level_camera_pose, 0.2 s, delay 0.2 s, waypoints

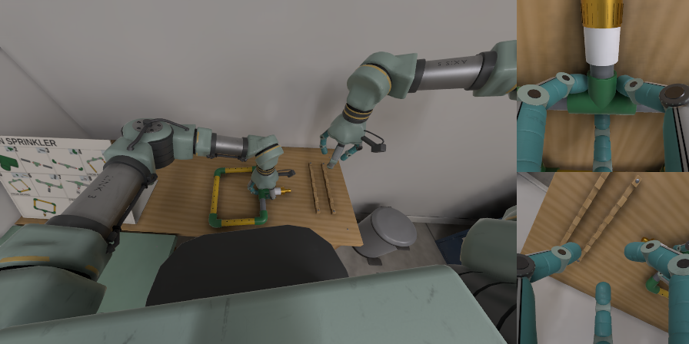R 234 404 363, 0 100 0, -100 0 -4, 50, tips 0 -33 146, 29 16 146, -28 17 146. L 21 585 345, -1 100 3, 56 3 -83, 34, tips 0 23 146, 21 -12 147, -24 -15 147. Base. Head -7 53. Camera 603, 0 80 60, 100 0 0
R559601341500600500400500496050t500500500i500500500m500500500 L505646336499600503556503417034t500500500i500500500m500500500 B500500500 E500500

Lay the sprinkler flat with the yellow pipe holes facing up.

L505646336500600503555502417053t500512500i509495499m494497499
